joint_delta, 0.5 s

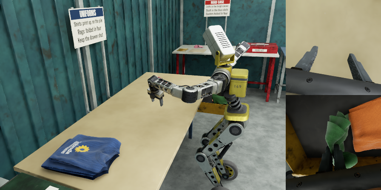R joints 44 127 -99 121 116 -42 -30, 97 -467 786, 0 27 -96, 1 -96 -27, 6. L joints 96 69 -90 95 113 -81 -84, 453 297 950, 5 -41 -91, -93 30 -19, 70. Torso joints 349. Base. Camera -102 1711 1620, 40 -84 -37, -91 -41 -5

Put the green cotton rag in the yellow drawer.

R498461460518491546517501 L500500500501500500500500
